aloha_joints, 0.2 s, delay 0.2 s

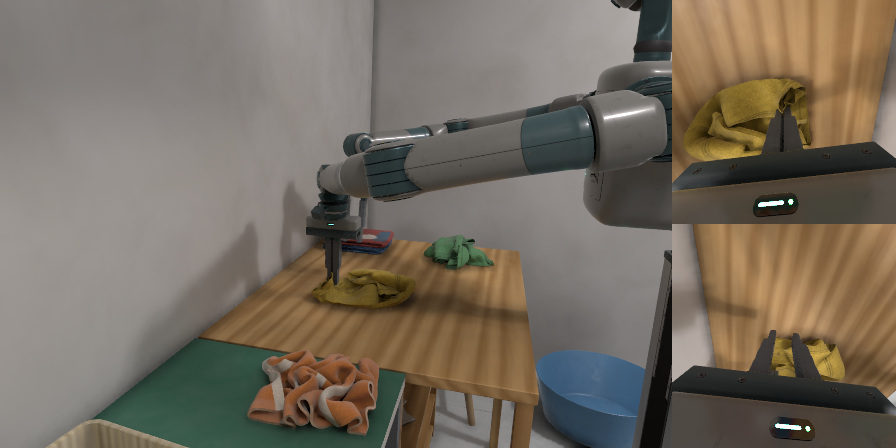R joints 77 36 -83 83 -94 80 -47, 689 -201 871, 0 17 -98, -100 -4 -1, 29. L joints 78 6 -94 65 -98 78 -31, 690 -27 807, 0 -4 -100, 100 0 0, 3. Torso joints 713. Base. Camera 334 1135 1254, 28 -93 -24, -96 -29 1
[1.354, 0.108, -1.644, 1.126, -1.714, 1.354, -0.533, 0.02, 1.344, 0.629, -1.455, 1.444, -1.635, 1.398, -0.813, 0.23, 0.713, 0.000, 0.000, 0.000]

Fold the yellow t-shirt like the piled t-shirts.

[1.374, 0.219, -1.599, 1.225, -1.676, 1.343, -0.561, 0.00, 1.344, 0.630, -1.455, 1.444, -1.635, 1.398, -0.814, 0.23, 0.713, 0.000, 0.000, 0.000]
